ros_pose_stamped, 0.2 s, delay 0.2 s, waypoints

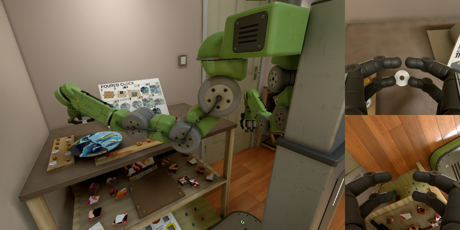R 368 -414 700, 0 0 -100, -86 51 0, 30, tips 18 -23 131, 18 23 131, -18 23 131, -18 -23 131. L 675 556 936, 74 -10 -66, -13 -99 -1, 4, tips 18 11 127, 18 -9 126, -18 -18 130, -18 17 130. Base. Camera -230 537 1211, 81 -47 -34, -51 -86 -5
right_pose: {position: {x: 0.3683, y: -0.4138, z: 0.6995}, orientation: {x: -0.496, y: 0.868, z: -0.001, w: 0.001}}
right_gripper: {position: 0.0299}
right_thumb: {thumb_x: 0.0184, thumb_y: -0.0229, thumb_z: 0.1307}
right_index: {index_x: 0.0184, index_y: 0.0230, index_z: 0.1305}
right_middle: {middle_x: -0.0184, middle_y: 0.0229, middle_z: 0.1305}
right_ring: {ring_x: -0.0184, ring_y: -0.0228, ring_z: 0.1307}
left_pose: {position: {x: 0.6754, y: 0.5564, z: 0.9356}, orientation: {x: 0.910, y: -0.063, z: 0.410, w: 0.024}}
left_gripper: {position: 0.0040}
left_thumb: {thumb_x: 0.0184, thumb_y: 0.0107, thumb_z: 0.1272}
left_index: {index_x: 0.0184, index_y: -0.0092, index_z: 0.1263}
left_middle: {middle_x: -0.0184, middle_y: -0.0178, middle_z: 0.1301}
left_ring: {ring_x: -0.0184, ring_y: 0.0173, ring_z: 0.1297}
base: {forward: 0.0000, left: 0.0000, turn_left: 0.000}

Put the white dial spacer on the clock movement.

right_pose: {position: {x: 0.3682, y: -0.4140, z: 0.6994}, orientation: {x: -0.496, y: 0.868, z: 0.000, w: 0.002}}
right_thumb: {thumb_x: 0.0184, thumb_y: -0.0228, thumb_z: 0.1307}
right_index: {index_x: 0.0184, index_y: 0.0231, index_z: 0.1302}
right_middle: {middle_x: -0.0184, middle_y: 0.0230, middle_z: 0.1303}
right_ring: {ring_x: -0.0184, ring_y: -0.0223, ring_z: 0.1309}
left_pose: {position: {x: 0.6221, y: 0.4485, z: 0.9556}, orientation: {x: 0.910, y: -0.064, z: 0.408, w: 0.027}}
left_gripper: {position: 0.0111}
left_thumb: {thumb_x: 0.0184, thumb_y: 0.0155, thumb_z: 0.1293}
left_index: {index_x: 0.0184, index_y: -0.0152, index_z: 0.1289}
left_middle: {middle_x: -0.0184, middle_y: -0.0142, middle_z: 0.1282}
left_ring: {ring_x: -0.0184, ring_y: 0.0139, ring_z: 0.1282}
base: {forward: -0.0002, left: -0.0006, turn_left: 0.000}
